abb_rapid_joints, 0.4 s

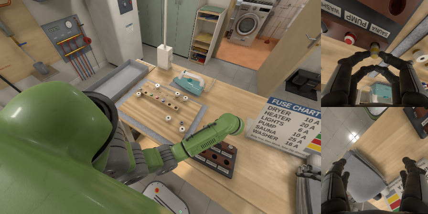R joints 29 -7 88 35 113 156 29, 468 -414 205, 0 1 -100, 58 81 1, 126, tips 18 -74 147, 18 74 147, -18 74 147, -18 -74 147. L joints -31 11 20 84 114 133 97, 532 12 83, 28 16 -95, -51 86 -1, 16, tips 18 16 146, 18 -16 146, -18 -5 142, -18 6 142. Torso joints 814. Base. Head 37 53. Camera 93 43 767, 48 37 -80, 60 -80 0
T_ROB_R: MoveAbsJ [29.4,-6.9,87.9,34.9,113.3,156.3,29.4], vmax, fine, tool0;
T_ROB_R: g_MoveTo 126.1;
T_ROB_R: Set_thumb [18.4,-73.9,146.7];
T_ROB_R: Set_index [18.4,73.7,146.7];
T_ROB_R: Set_middle [-18.4,73.7,146.7];
T_ROB_R: Set_ring [-18.4,-73.7,146.7];
T_ROB_L: MoveAbsJ [-30.6,10.9,20.3,84.3,114.4,132.7,96.6], vmax, fine, tool0;
T_ROB_L: g_MoveTo 15.7;
T_ROB_L: Set_thumb [18.3,15.9,145.8];
T_ROB_L: Set_index [18.4,-15.7,145.8];
T_ROB_L: Set_middle [-18.4,-5.4,142.0];
T_ROB_L: Set_ring [-18.4,5.6,142.0];
Set_torso [814.0];
Set_base [0.0,0.0,0.0];
Set_head [37.1,52.7];

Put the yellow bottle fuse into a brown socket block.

T_ROB_R: Set_ring [-18.4,-73.6,146.7];
T_ROB_L: MoveAbsJ [-30.6,11.1,17.8,83.9,117.5,128.2,100.2], vmax, fine, tool0;
T_ROB_L: g_MoveTo 1.1;
T_ROB_L: Set_thumb [18.4,-1.6,137.8];
T_ROB_L: Set_index [18.4,9.3,134.5];
T_ROB_L: Set_middle [-18.4,7.5,134.9];
T_ROB_L: Set_ring [-18.4,-7.4,135.0];
